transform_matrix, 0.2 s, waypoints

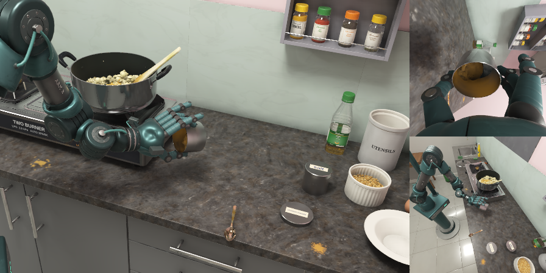R 636 213 149, 98 6 -19, 19 1 98, 77, tips 0 -52 144, 35 81 144, 12 44 144, -12 43 144, -35 81 144. Camera 235 -663 749, 39 75 -53, 90 -43 6
matrix: -0.060 0.190 0.980 0.636 0.998 0.012 0.059 0.213 0.000 0.982 -0.191 0.149; gripper: 0.077; thumb: 0.000 -0.052 0.144; index: 0.035 0.081 0.144; middle: 0.012 0.044 0.144; ring: -0.012 0.043 0.144; little: -0.035 0.081 0.144

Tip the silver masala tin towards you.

matrix: -0.052 0.292 0.955 0.638 0.999 0.018 0.048 0.211 -0.003 0.956 -0.293 0.149; gripper: 0.062; thumb: 0.000 -0.041 0.144; middle: 0.012 0.035 0.143; ring: -0.012 0.035 0.144
